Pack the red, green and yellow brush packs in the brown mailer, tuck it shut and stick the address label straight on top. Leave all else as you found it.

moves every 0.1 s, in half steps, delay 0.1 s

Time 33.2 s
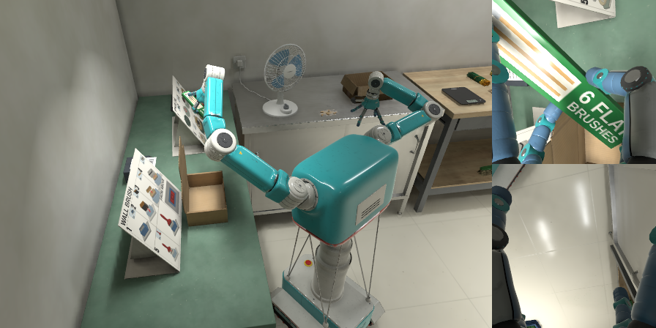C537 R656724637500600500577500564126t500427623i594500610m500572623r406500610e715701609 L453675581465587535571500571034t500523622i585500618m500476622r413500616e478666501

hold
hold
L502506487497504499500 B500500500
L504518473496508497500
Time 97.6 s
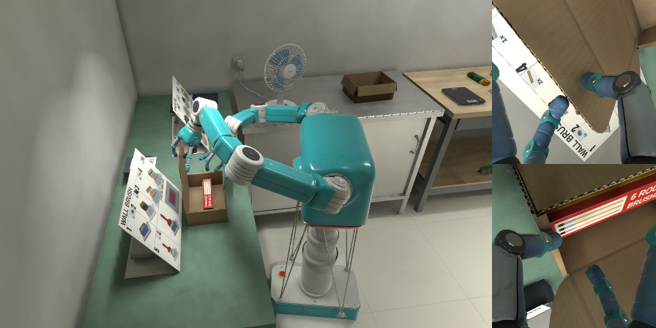C537 R462735553456581461440441446036t500477621i592500612m500526623r408500612e519710635 L439686512451587494581548534022t500518623i594500611m500482623r405500610e499652453

Rt500495502 Li503500497
Rt500493503 L502498499t500495500i503500497m500504500
hold
Rt500491503 Lt500494500m500505500
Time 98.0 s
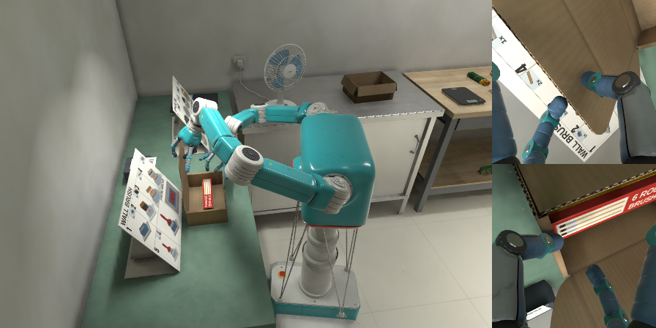C537 R462735553456581461440441446036t500478621i592500612m500526623r408500612e519710635 L439686512451587494581548534018t500515623i593500611m500484623r405500610e499652453

Rt500491503 Lt500494500m500505500
Rt500490504 Lt500495500m500505500
Rt500489504 Lt500494500m500505500
Rt500489504 Lt500494500m500505500
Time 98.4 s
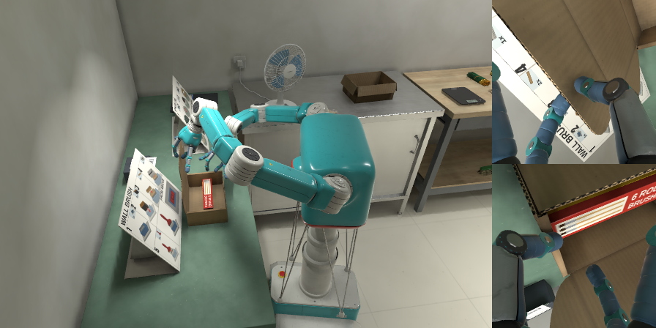C537 R462734553456581461440441446036t500477622i592500612m500526623r408500612e519710635 L439686512451587494581548534007t500509624i593500611m500489623r405500610e499652453

Rt500488503 Lt500494500m500505500
R500506500t500488503 Lt500498499m500502499
Rt500487503 Lt500493495i502500498m500512493r500500499
Rt500487503 Lt500488491i499500501m500521486r502500502
